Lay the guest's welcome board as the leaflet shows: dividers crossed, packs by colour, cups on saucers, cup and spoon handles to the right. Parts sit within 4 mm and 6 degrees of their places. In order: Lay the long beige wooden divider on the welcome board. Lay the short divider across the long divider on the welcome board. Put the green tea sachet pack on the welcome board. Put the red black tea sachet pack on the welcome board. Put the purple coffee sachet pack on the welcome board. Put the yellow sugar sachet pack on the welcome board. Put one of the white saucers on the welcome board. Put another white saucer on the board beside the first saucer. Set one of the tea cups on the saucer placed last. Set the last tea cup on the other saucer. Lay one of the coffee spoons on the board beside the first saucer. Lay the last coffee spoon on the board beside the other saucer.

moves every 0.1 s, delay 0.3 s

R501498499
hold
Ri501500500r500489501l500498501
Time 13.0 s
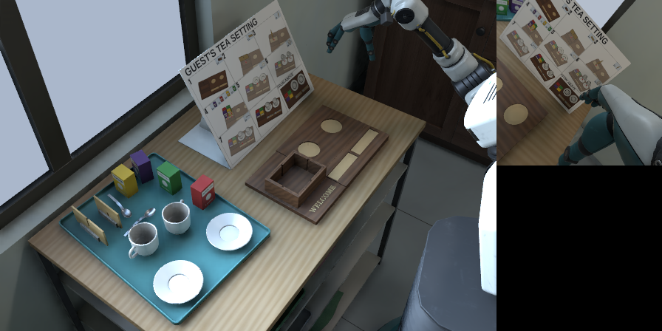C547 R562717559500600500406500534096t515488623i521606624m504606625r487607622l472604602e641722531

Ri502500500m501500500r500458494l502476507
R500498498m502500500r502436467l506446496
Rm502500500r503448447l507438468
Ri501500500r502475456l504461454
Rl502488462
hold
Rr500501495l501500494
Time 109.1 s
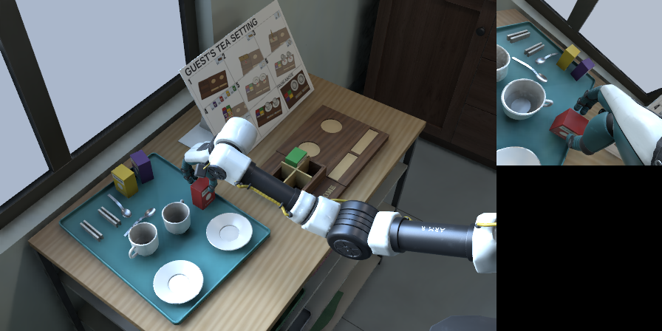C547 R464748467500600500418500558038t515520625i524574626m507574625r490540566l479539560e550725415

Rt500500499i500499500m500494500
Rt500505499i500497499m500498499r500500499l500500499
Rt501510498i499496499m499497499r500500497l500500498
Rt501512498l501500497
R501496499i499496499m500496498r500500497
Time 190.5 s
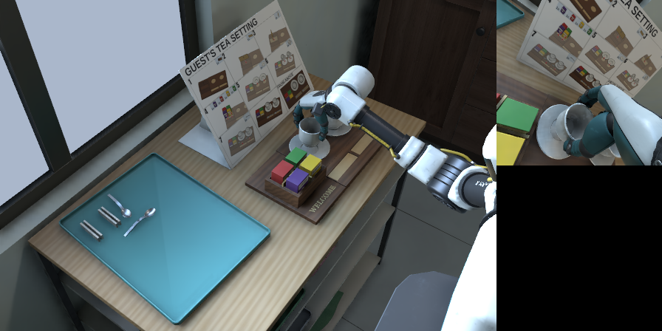C547 R533744511500600500431500572058t515508625i524581625m506581625r489542556l478541551e603715437

hold
hold
hold
R500499499t500507500i500497500m500497500r500501500
Rt500502500i500499500m500499500
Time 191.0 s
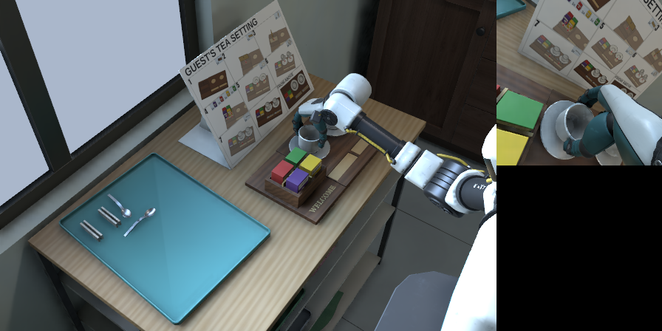C547 R533750511502600499431502572058t515508625i524581625m506581625r489542556l478541551e602717435

Rt500499500i500501500m500501500r500499500
Rt500497500i500503500m500503500r500499500
Rt500495500i500505500m500505500
Rt500491500i500512500m500511500r500499504l500500503
Rt500495500i500509500l500499503
Rt500499500r500499507l501498506
R500495499l500499503
R500485499r500500504l500500502
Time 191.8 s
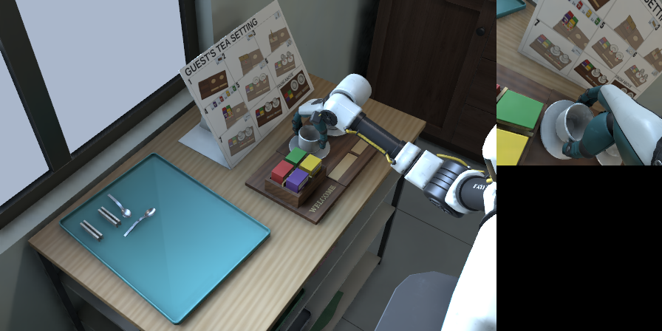C547 R533751511502600499431502572070t515502625i524587626m506587625r490541557l478541551e602717435

R500471499l500500502
R497458498500502500500r500500502
R493450497500504500500r500500502
R484441495500508500500l501500501
R476434493500511500500l501500501
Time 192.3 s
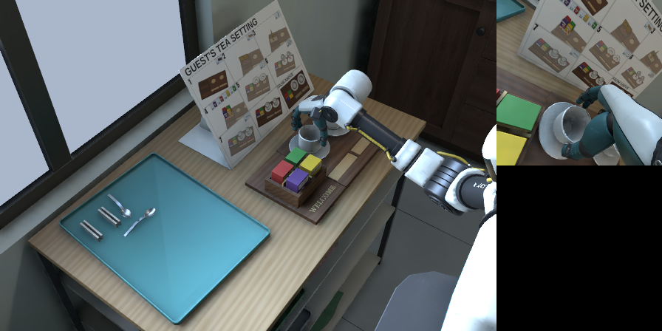C547 R533746511502600499431502572077t515501625i524592626m506593625r490540564l478540557e602715437

R469432491501514500500
R467435490501515500500l500500501
R471451490501514500500
R478469492500511500500
R488485495500506500500
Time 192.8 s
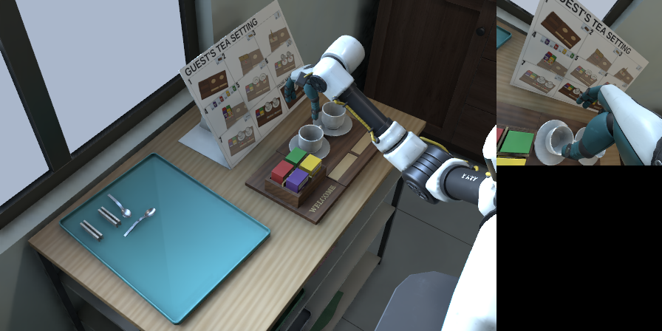C547 R523716509501600499444501583077t515501625i524592626m506593625r490540566l479540559e580708439

hold
R500498499
hold
hold
hold
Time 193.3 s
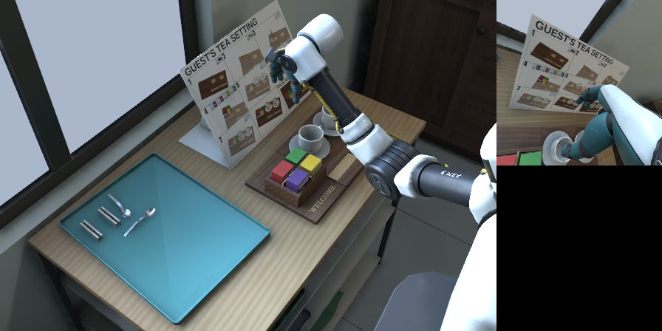C547 R516705506500600499455501589077t515501625i524592626m506593625r490540566l478540559e569704437

B500500501
B500497509
B501491525
B503485543
B504481557
B504478565
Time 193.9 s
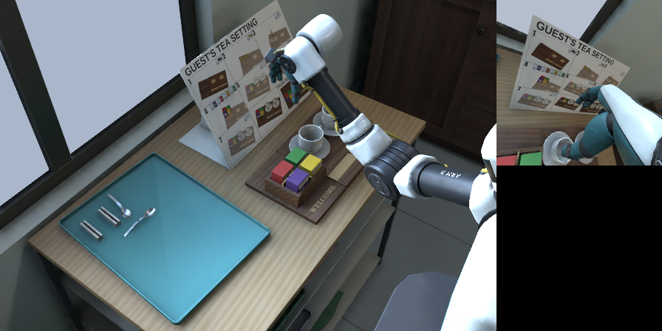C547 R513705505500600499453501588077t515501625i524592626m506593625r490540566l478540559e567704437

B504477567
B504479563
B503482554
B502487539
B501493520
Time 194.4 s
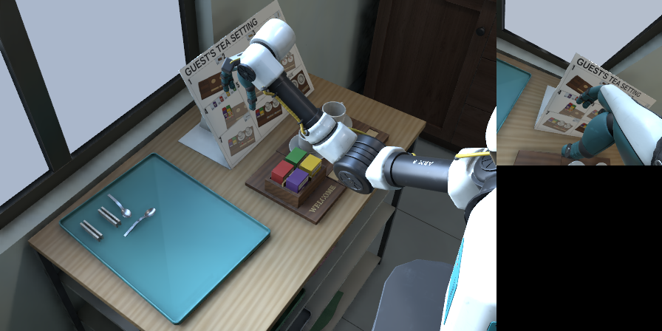C547 R485706498501600499437501578077t515501625i524592626m506593625r490540566l478540559e552704441

B500496512
B499494520
B498488537
B497482552
B497478562
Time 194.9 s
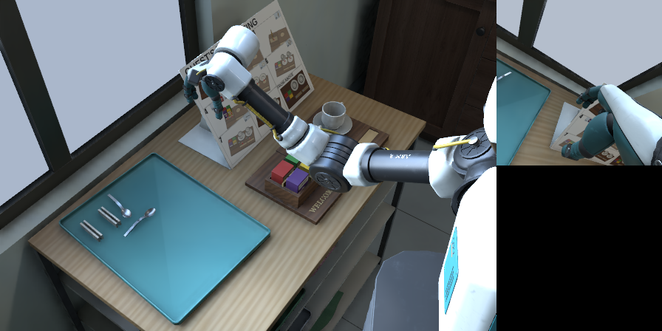C547 R467705489501600500428501569077t515501625i524592626m506593625r490540566l478540559e541704441

B497477567
B497477566
B497480558
B497485545
B498491529
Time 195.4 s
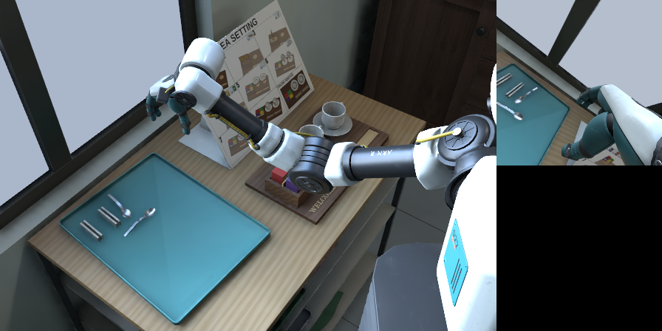C547 R444706471501600499415501553077t515501625i524592626m506593625r490540566l478540559e524704438

hold
hold
hold
hold
hold
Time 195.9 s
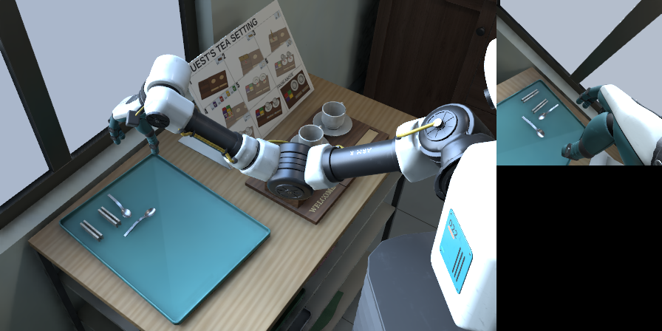C547 R433705458501600500409501542077t515501625i524592626m506593625r490540566l478540559e518704435

R498512497500503500500t500507500i499492500m500492500
R495527493500506500500t500510500i499489500m500488500
R492546489500509500500t500510500i500489500m500488500
R490557489501510501500t500510500i500489500m500488500
R491564489501510501500t500509500i500488500m500488500
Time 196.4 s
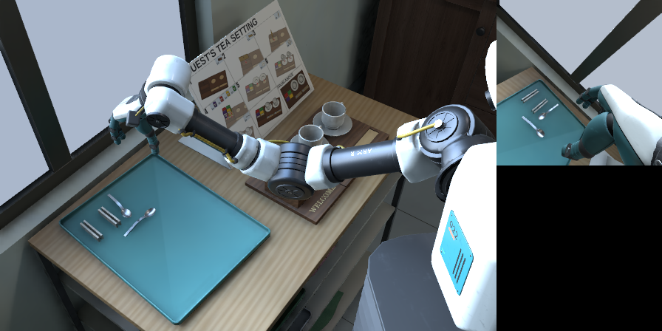C547 R433708457501600500411501545070t515504625i524588626m506589625r490540566l478540559e519706434

R492565490501509501500t500509500i500488500m500488500
R494561492500508501500t500510500i500487500m500488500
R496554494500506501500t500511500i500494500m500495500
R498539496t500511500i500494500m500495500
R500524498t500503499i500496499m500497499
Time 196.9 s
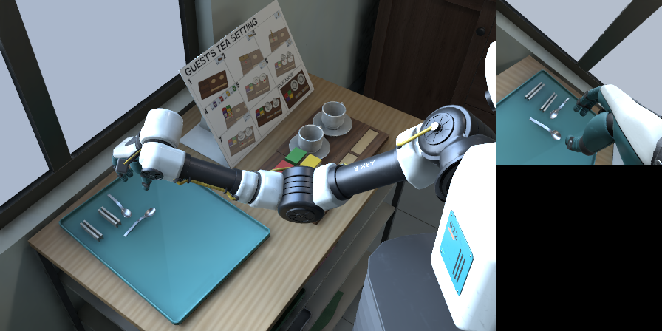C547 R428733453500600500418500557039t515517625i524572626m506571625r490540566l478540559e523713426

R501510499t500506498i500493499m500493499r500500498l501500498
R501502499t500502500i500498500m500499500r500499500l501500500
R501498499t500506499i500498500m500499500r500500499l500500499
Rt500501501i500502501m500501501r500500501l500499501
Ri500502500
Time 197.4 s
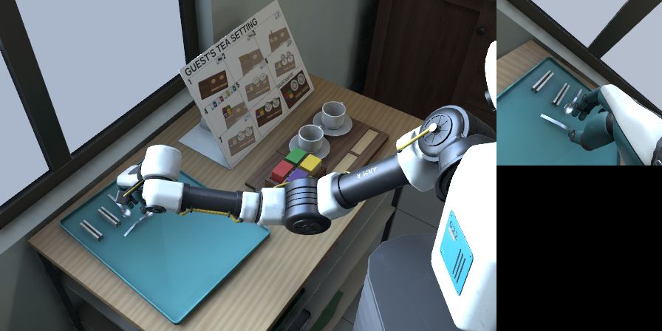C547 R427752452500600500421500561016t515530624i524560625m506561625r490540565l479540558e525717423

hold
hold
R501497498
hold
hold
hold
